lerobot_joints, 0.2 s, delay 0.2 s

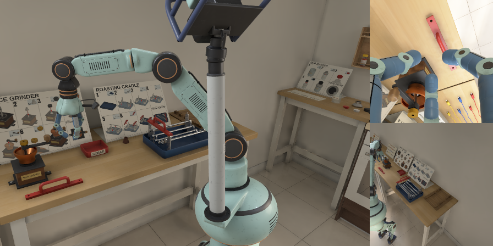R joints -36 30 64 -4 80 -67, 475 334 1130, 0 1 -100, -24 97 1, 31, tips 0 -23 146, 20 12 146, -20 12 147. Torso joints 281. Base. Camera -364 913 1604, 47 -79 -39, -84 -54 6
{"j1.pos": -35.7, "j2.pos": 30.2, "j3.pos": 63.8, "j4.pos": -4.2, "j5.pos": 79.6, "j6.pos": -67.4, "grip.pos": 22, "thumb_x.pos": 0.0, "thumb_y.pos": -22.7, "thumb_z.pos": 146.4, "index_x.pos": 20.4, "index_y.pos": 12.0, "index_z.pos": 146.5, "middle_x.pos": -20.4, "middle_y.pos": 11.9, "middle_z.pos": 146.7, "t1.pos": 280.8, "forward.pos": 0.0, "left.pos": 0.0, "turn_left.pos": 0.0}

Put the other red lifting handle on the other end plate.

{"j1.pos": -37.3, "j2.pos": 34.4, "j3.pos": 58.4, "j4.pos": -4.3, "j5.pos": 81.2, "j6.pos": -82.6, "grip.pos": 21, "thumb_x.pos": 0.0, "thumb_y.pos": -23.2, "thumb_z.pos": 146.5, "index_x.pos": 20.7, "index_y.pos": 11.7, "index_z.pos": 146.9, "middle_x.pos": -21.0, "middle_y.pos": 12.0, "middle_z.pos": 146.3, "t1.pos": 280.8, "forward.pos": 0.0, "left.pos": -0.2, "turn_left.pos": 0.0}
